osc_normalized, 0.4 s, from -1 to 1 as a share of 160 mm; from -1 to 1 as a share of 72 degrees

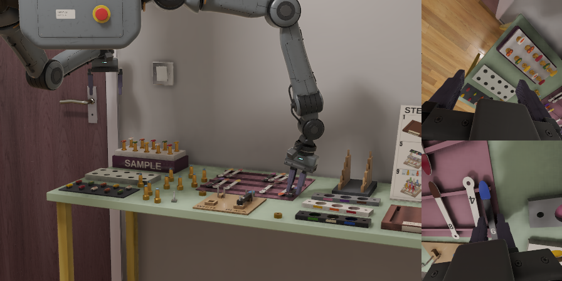R 59 -637 23, 12 20 -97, -49 -84 -23, 21. L 533 -44 283, 0 0 -100, 0 -100 0, 94. Base. Camera -1977 -113 582, 97 -12 -19, -13 -99 0

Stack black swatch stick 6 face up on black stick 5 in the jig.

[-0.006, -0.017, -0.018, -0.060, 0.032, 0.000, 0.56, 0.000, 0.000, 0.000, 0.000, 0.000, 0.000, -1.00, 0.000, 0.000, 0.000]
